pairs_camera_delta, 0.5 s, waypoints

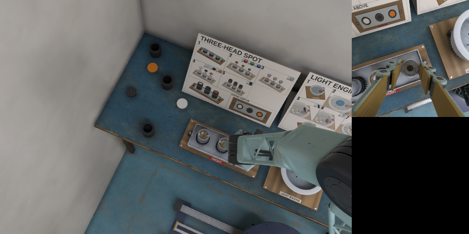R 277 135 1324, 24 11 97, 64 73 -24, 46. Base. Camera 1412, 1 -32 -95

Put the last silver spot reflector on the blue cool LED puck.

position x=+0 y=+4 z=+17 rotation rx=+0.0 ry=-0.1 rz=+0.0 grip=-10 | base forward=+0 left=+0 turn_left=+0.0
